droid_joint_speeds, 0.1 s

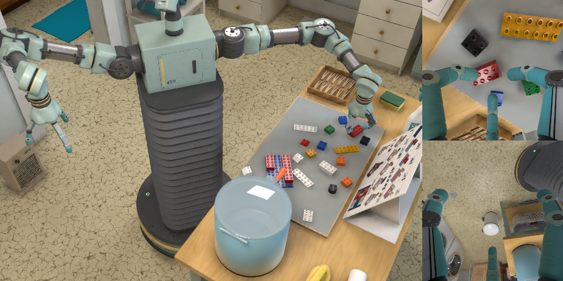R joints 7 114 8 109 -102 118 71, 321 -476 340, 0 0 -100, 0 100 0, 142, tips 0 -82 147, 71 41 147, -71 41 147. L joints 84 90 -100 78 -113 89 -101, 329 666 60, -1 0 -100, 46 -89 0, 48, tips 0 32 133, 28 -16 133, -28 -16 133. Torso joints 404. Base. Camera 1474 -262 1426, -66 18 -73, 28 96 -1

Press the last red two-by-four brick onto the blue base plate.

[0.00, 0.00, 0.00, 0.00, 0.00, 0.00, 0.00, 0.00, 0.000, 0.000, 0.000, 0.000, 0.000, 0.000, 0.000, 0.000, 0.000, -0.15, 0.02, -0.11, 0.05, 0.20, -0.43, -0.34, 0.66, 0.000, 0.000, 0.000, 0.000, 0.000, 0.000, 0.000, 0.000, 0.000, 0.000, 0.000, 0.000, 0.00]
